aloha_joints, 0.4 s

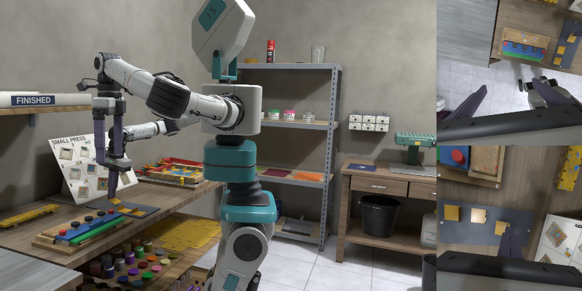R joints 69 16 -82 79 -119 87 -8, 527 -62 832, 15 -5 -99, 93 -33 16, 0. L joints 112 70 -90 114 -74 105 -134, 380 330 1079, 0 0 -100, 0 -100 0, 128. Torso joints 382. Base. Camera -7 1341 1275, 7 -99 -15, -100 -7 3
[1.956, 1.218, -1.578, 1.990, -1.299, 1.836, -2.333, 1.00, 1.208, 0.274, -1.428, 1.386, -2.075, 1.527, -0.134, 0.00, 0.382, 0.000, 0.000, 0.000]

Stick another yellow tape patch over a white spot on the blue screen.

[1.956, 1.218, -1.578, 1.990, -1.299, 1.836, -2.333, 1.00, 1.204, 0.605, -1.379, 1.624, -1.982, 1.543, -0.229, 0.00, 0.382, 0.000, 0.000, 0.000]
